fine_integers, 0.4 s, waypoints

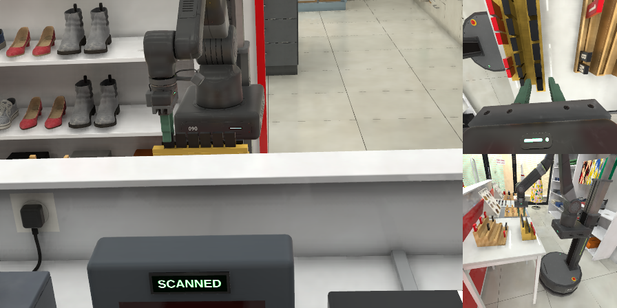R 486 -79 139, 0 0 -100, 100 1 0, 35. Base. Camera 2020 252 751, -91 -10 -40, -9 99 -5
48558,-7918,13851,-22040,-22353,-8,3519,0,0,0

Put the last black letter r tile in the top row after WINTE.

45921,-6353,19644,-22038,-22345,-6,3600,-2,1,1
